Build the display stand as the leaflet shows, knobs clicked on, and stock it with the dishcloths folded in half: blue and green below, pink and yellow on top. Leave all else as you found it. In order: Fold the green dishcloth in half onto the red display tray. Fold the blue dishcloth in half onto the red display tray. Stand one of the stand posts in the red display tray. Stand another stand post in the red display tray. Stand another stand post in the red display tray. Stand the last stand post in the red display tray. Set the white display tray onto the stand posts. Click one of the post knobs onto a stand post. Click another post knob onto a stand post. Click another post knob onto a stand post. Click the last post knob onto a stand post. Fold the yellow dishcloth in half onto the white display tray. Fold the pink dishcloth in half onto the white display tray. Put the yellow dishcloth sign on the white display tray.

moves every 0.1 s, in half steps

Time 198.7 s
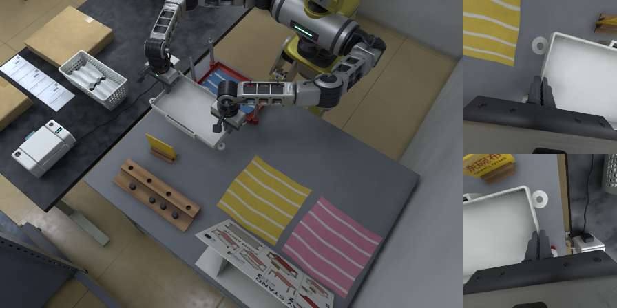C563 R441767452500600500420500559002e460720521 L498767409500600500420500560002e571711410

R512442512 L510442513
R517456521 L516454524
R524468531 L522468532e518472497
R528480542 L527480543e524472495
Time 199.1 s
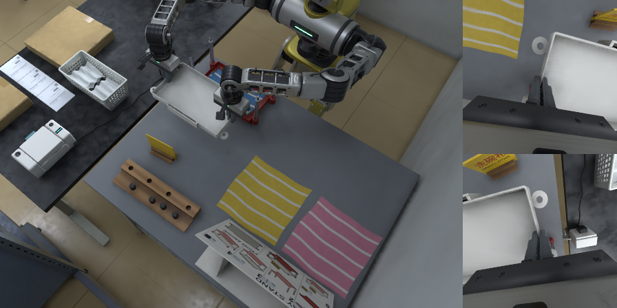C563 R444757456500600500420500559002e460716526 L502757414500600500420500559002e574705409

R533490549 L531490550
R537496552 L536496555
R538500551 L537498554
R537500554 L538498556
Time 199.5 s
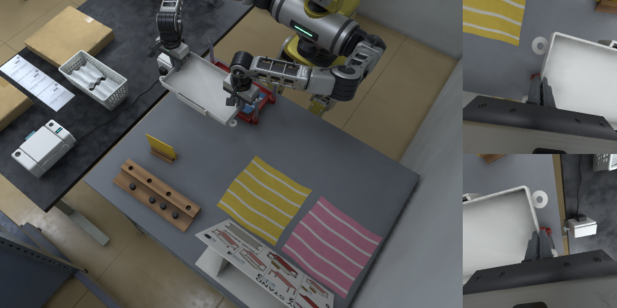C563 R452756468500600499420500559002e459717538 L510755425500600499420500559002e580701407

R537498554 L536498556
R537498554e504502552 L536498556502500499500e515482500
R537498554e508502551 L536498556e514480503
R537498554e508506551 L538498556e513486501
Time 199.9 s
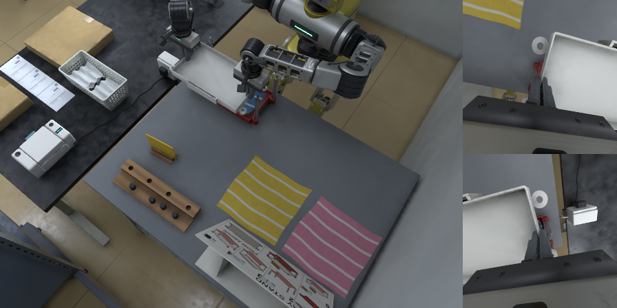C563 R459755478500600499420500559002e460718550 L517755436500600499419500559002e583697407

R537500552 L536500555e510488502
R536500550 L535500553e508486503
R533500547 L534500551e504488505
R529502540 L528504542e502490506
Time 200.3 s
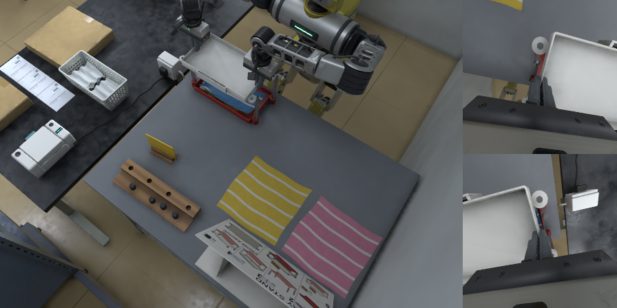C563 R468755491500600499419500559002e462720561 L526755449500600499419500559002e585694408

R525508533 L523508536
R519510525 L518510527
R514512518 L513510521
R509512511 L508512514
